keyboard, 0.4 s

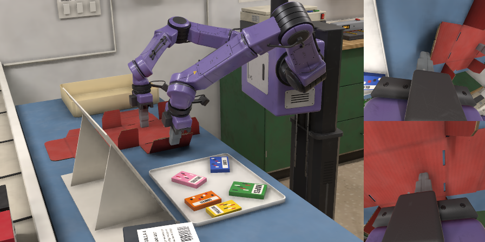R -167 586 1616, -1 100 1, -39 -1 92, 0. L -50 543 1336, -17 91 39, -35 -42 84, 0. Base. Camera 1481, -2 34 94, 100 5 0

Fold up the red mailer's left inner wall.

L> a32 r27 w74 k5 l2 B 0 0 -0.1
